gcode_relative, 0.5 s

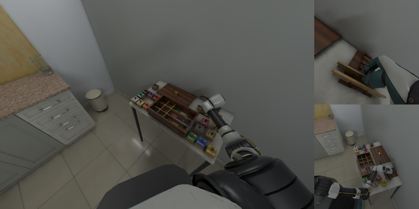R 421 -618 45, 0 0 -100, 46 -89 0, 0, tips 16 39 124, 29 52 124, 6 53 125, -10 40 62, -19 36 58. Base. Camera 65 -34 699, 63 -23 -74, -35 -94 0

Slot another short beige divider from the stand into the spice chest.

G91 G1 X0.6 Y2.2 Z21.8 A0.0 B-0.2 C0.5 S0.0
